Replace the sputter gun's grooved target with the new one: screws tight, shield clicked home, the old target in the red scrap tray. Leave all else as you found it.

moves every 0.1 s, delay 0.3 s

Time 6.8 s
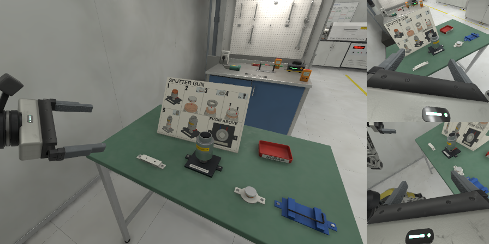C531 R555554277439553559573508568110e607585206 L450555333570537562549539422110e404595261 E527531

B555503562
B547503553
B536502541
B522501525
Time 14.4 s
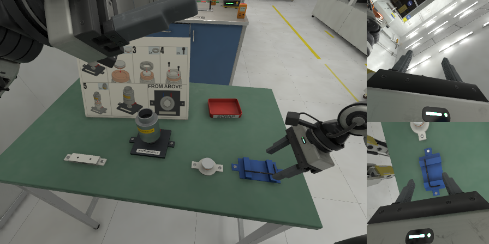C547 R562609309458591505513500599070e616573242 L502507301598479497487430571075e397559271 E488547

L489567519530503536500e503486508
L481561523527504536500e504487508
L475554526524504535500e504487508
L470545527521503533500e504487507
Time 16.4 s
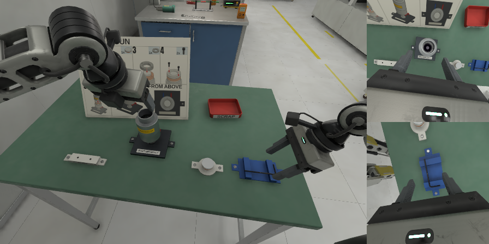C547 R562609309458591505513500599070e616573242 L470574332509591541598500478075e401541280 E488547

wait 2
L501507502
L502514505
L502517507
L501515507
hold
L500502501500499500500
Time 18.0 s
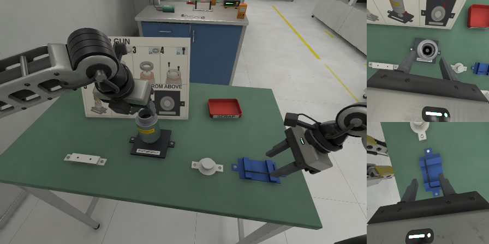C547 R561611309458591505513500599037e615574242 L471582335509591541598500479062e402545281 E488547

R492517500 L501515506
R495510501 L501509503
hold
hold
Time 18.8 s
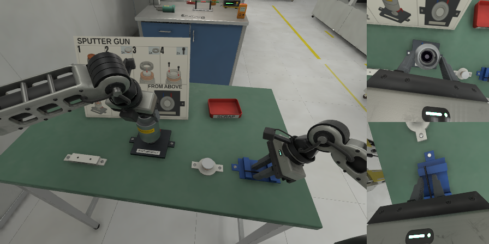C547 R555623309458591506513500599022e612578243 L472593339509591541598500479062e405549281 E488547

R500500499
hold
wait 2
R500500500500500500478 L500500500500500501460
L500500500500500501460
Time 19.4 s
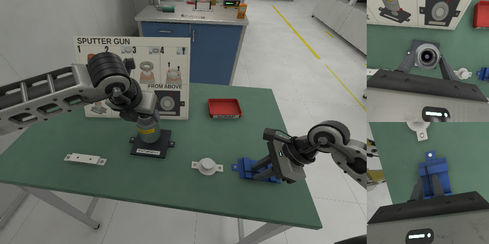C547 R555623309458591506513500599022e612578243 L472593339509591541598500479062e405549281 E488547

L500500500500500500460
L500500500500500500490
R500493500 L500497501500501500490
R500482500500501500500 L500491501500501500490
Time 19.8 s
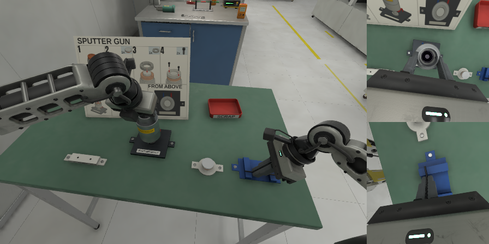C547 R555623309458591506513500599003e612578243 L472593339509591541598500479047e405549281 E488547

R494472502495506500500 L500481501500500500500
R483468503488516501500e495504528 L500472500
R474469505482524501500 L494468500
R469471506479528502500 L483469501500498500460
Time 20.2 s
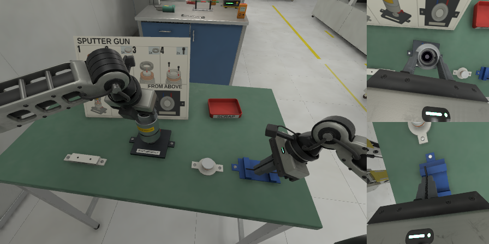C547 R554618309458591506515501599003e613577243 L472590340509591541598500478047e405549281 E488547

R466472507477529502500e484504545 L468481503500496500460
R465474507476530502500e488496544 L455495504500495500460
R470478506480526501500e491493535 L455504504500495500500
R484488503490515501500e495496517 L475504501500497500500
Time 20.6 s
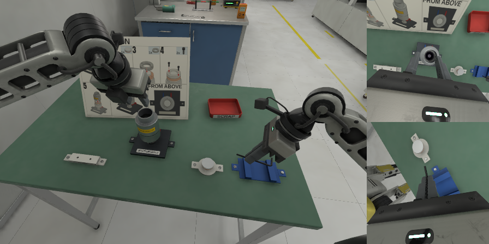C547 R545606311457590497543523587003e609579258 L469578340508591541598500479040e403542281 E488547

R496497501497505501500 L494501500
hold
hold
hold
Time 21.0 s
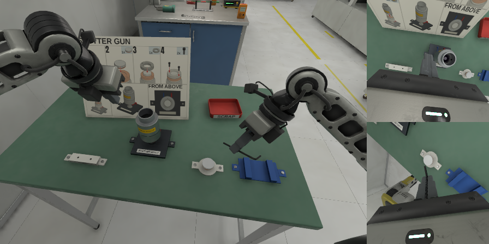C547 R533597313453588489568544558003e606578272 L453578341506591542599500485000e394542274 E488547

L513503495500502500540
L527506490500503500540
L537510488500504500540
L538512489500505500528
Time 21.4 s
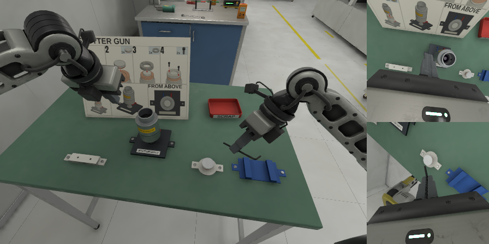C547 R533597313453588489568544558003e605578272 L453578341506591542599500486003e394542274 E488547

L529518496500504500500
L517523504
L508525508500501499500
L503521508
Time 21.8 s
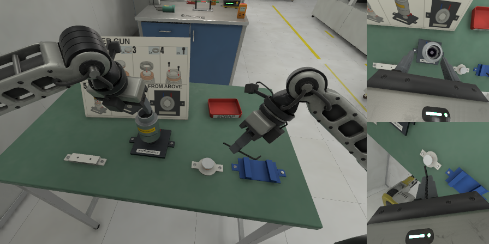C547 R533597313453588489568544558003e605578272 L468582336509591541598500479068e400544279 E488547

L501512505
L501504502
hold
hold
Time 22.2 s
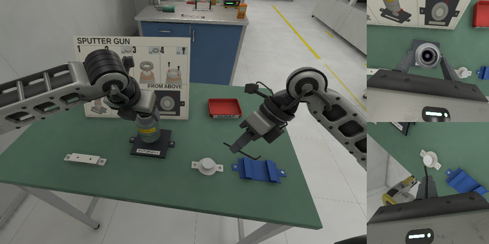C547 R533597313453588489568544558003e605578272 L472592339510591541598500478068e404549281 E488547

L499500500500500500460
L499500500500500500460
L500500500500500500460
L500500500500500500460
L500499500500500500490
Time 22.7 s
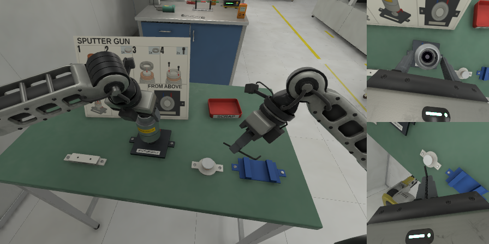C547 R533597313453588489568544558003e605578272 L472592340510591541598500478054e404550281 E488547

L500492500500500500490
L500483500500500500490
L501474500
L501468501
L500469500
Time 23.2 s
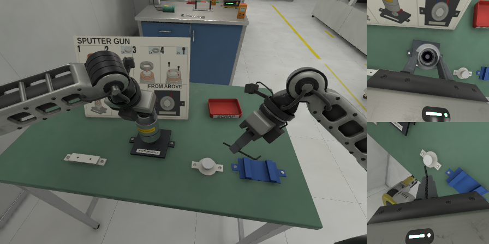C547 R533597313453588489568544558003e605578272 L472592339510591541598500478047e404549281 E488547

L499474500
L500485500
hold
hold
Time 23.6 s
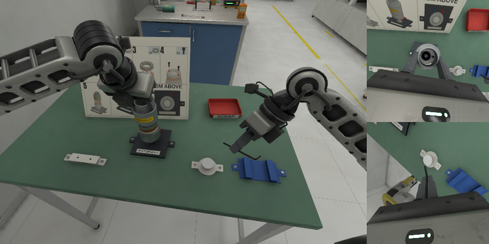C547 R533597313453588489568544558003e605578272 L472581340510591541597500478047e405543282 E488547

hold
hold
hold
L499500500
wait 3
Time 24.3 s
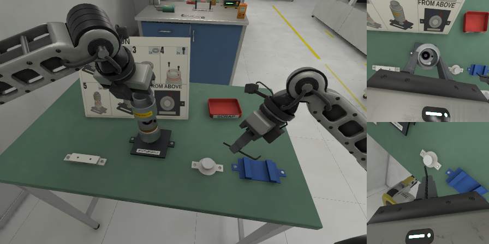C547 R533597313453588489568544558003e605578272 L472575340510591541597500478047e405542283 E488547

R491491502494508500500e495499511 L487501501500498500500
R480481504487517501500e491495522 L472503503500496500500
R470474506481525501500e484496529 L457505504500495500500
R464472507477530502500e482494531 L449506504500494500500
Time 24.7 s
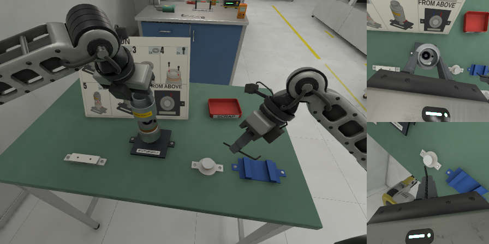C547 R533597313453587488569545557003e605578272 L471576340509591541598500478047e405542283 E488547

R461474508476532502500e478496529 L446508503500494500500
R460477508476532502500 L448511504500494500500
R459482508475532502500 L456521504500495500500
R458487508475533502500 L466533502500496500500
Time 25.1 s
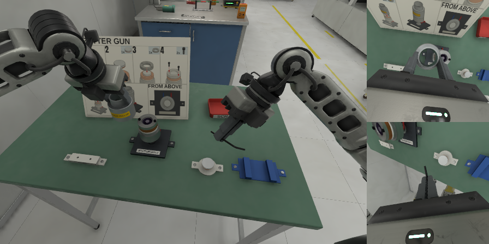C547 R520586316446582483582556512003e599576283 L452578341506591542599500486047e395543275 E488547

R458491509476533502500 L481542501500497501500
R459495508477531502500 L492546500
R465498507480526501500 L499546500
R474500505485519501500 L500543500
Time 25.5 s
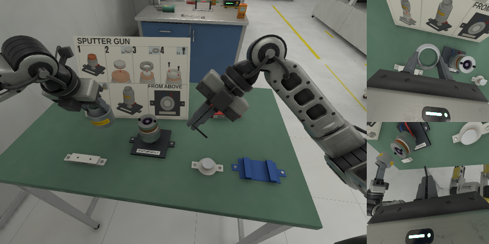C547 R502579319435574482572552453003e587577292 L435589342503591542600500493047e387546265 E488547

R486500502492511501500 L501533500
L501521499e501505499
R500500500 L500510500
hold
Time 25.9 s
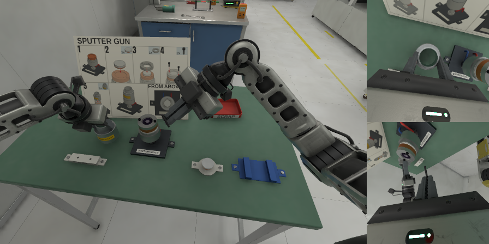C547 R488579322429569487550536421003e577580295 L434608343502591542600500494047e388554263 E488547

hold
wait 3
R500500501
hold
hold
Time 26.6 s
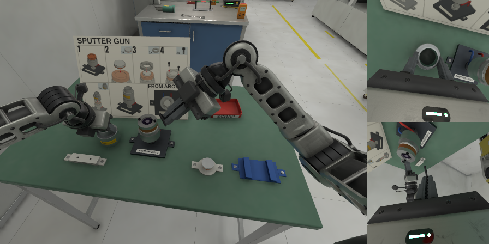C547 R488578322428569487548535420003e577581295 L434612343502591542600500494047e388555263 E488547

hold
L500500499500500499515
hold
hold
hold
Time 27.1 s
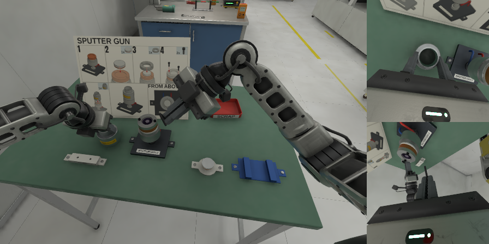C547 R488578322428569487548536420003e577581295 L434612343502591542600500494047e388555263 E488547

L500493499
L500480497
L503466494501504502500
L508457489501511506500
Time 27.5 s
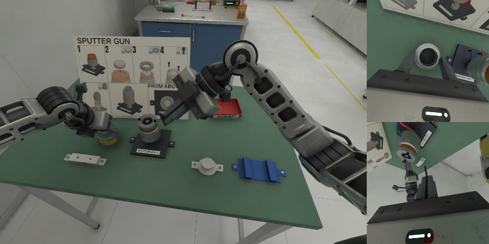C547 R488578322428569487548536420003e577581295 L434612342503591542600500494062e388555263 E488547

L515454483502521511500
L523454479503532515500
L529455476504539519500
L530455475504541520500
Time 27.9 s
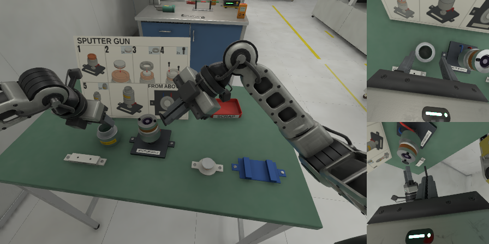C547 R488578322428569487548536420003e577581295 L436597339503590543598506482062e386550262 E488547

L531458476504542520500
L532462477504542520500e506473512
L532466478504541520500
L532470480504541520500
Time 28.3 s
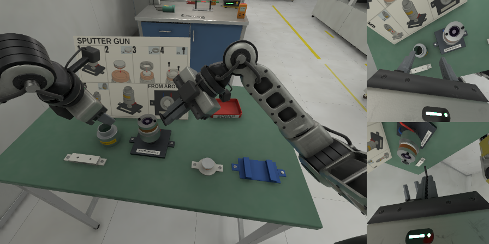C547 R488578322428569487548535420003e576581295 L448577328504588547569532435062e385541265 E488547

L532475482504541520500
L532480483504541520500
L532483485504541519500
L532486486504542519500
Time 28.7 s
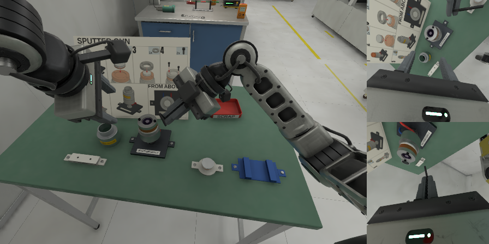C547 R488579322428569487548536420003e577581295 L462563319508587550506549413062e389530270 E488547

L532491488505541519500
L532496490505540519500
L527504496503532515500
L518515505502518509500
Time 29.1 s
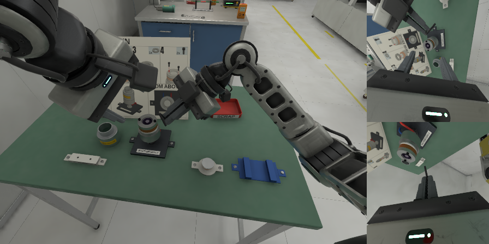C547 R488579322428569487548535420003e577581295 L476556313513586549442547433062e397522277 E488547

L508517508501507503500
L502510505
L500502501500500500500
hold
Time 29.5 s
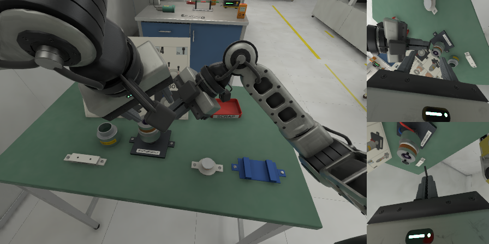C547 R488579322428569487548536420003e576581295 L486560312515587548414535463062e405520283 E488547

hold
L501507504500500500460
L502513508500500500460
L503517510500500500460
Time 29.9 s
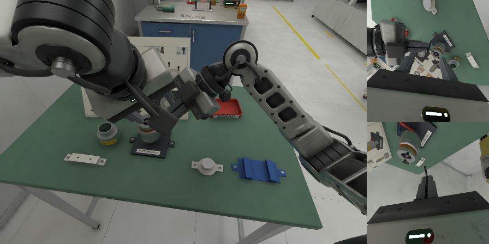C547 R488579322428569487548536420003e577581295 L486561313515587547414535464062e406521284 E488547

L503517510500500500489
L503516509
L502514508
L501509505
